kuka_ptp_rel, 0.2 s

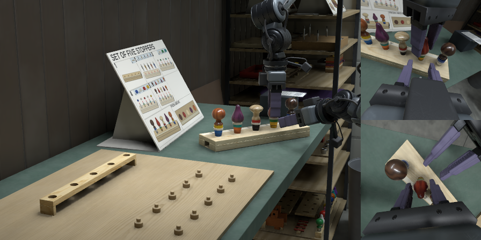R joints 70 32 -102 101 -71 -21 149, 396 -139 82, 0 0 -100, -15 99 0, 45. L joints 25 22 -103 94 45 -23 32, 351 -99 63, 70 -62 -36, -66 -75 1, 43. Torso joints 688. Base. Camera 370 1478 439, 18 -96 -23, -98 -18 -1

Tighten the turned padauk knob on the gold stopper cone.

R: PTP_REL {A1 -0.12, A2 -0.07, A3 -0.03, A4 -0.09, A5 0.09, A6 -0.09, A7 -0.04}
